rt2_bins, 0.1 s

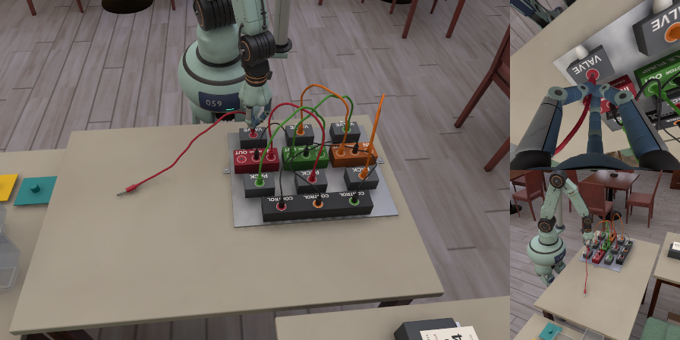R 272 133 105, 2 -1 -100, 79 61 1, 0, tips 0 -10 146, 1 1 145, -10 6 147. Base. Camera 1124 151 884, -65 -1 -76, -3 100 1

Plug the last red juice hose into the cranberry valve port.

0 128 128 126 128 128 128 218 128 128 128 128 128 128 128 128 128 128 128 128
